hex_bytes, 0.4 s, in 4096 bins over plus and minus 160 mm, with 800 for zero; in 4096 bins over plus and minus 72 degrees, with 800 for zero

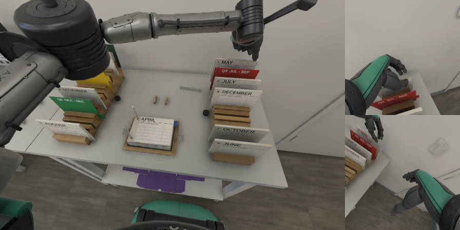R 447 206 202, -1 100 1, 13 -1 99, 96, tips 15 -12 123, 21 106 124, 4 106 125, -13 107 122, -28 104 102. L 268 263 447, 49 86 11, -6 16 -99, 18, tips 15 -30 125, 24 -63 125, 6 -63 126, -10 -40 66, -21 -39 60. Base. Head 8 45. Camera 464, -2 80 60, 100 2 0

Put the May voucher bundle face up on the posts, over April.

8008008008008008000008008008008008008008008008008008008008008008007D081185B800800800D0E800800800800800800800800800800800800800800800800800800800800
